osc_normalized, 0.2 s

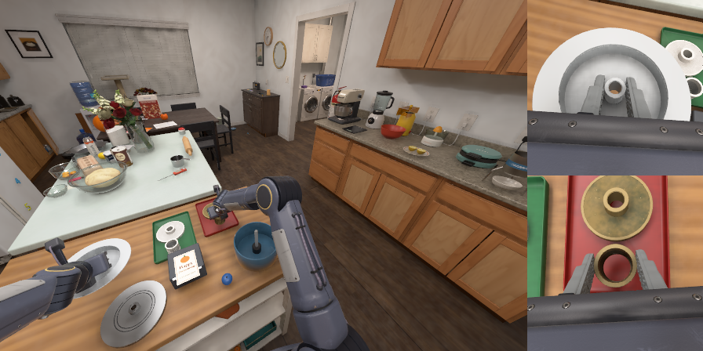R 712 -159 76, 58 4 -82, 6 -100 0, 51. L 575 258 195, 76 9 -65, 12 -99 -1, 25. Base. Camera 52 -43 728, 73 -40 -56, -48 -87 0

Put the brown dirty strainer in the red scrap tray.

[0.028, 0.014, -0.123, -0.004, 0.001, 0.006, 0.26, 0.000, 0.000, 0.000, 0.000, 0.000, 0.000, 0.99, 0.000, 0.000, 0.000]
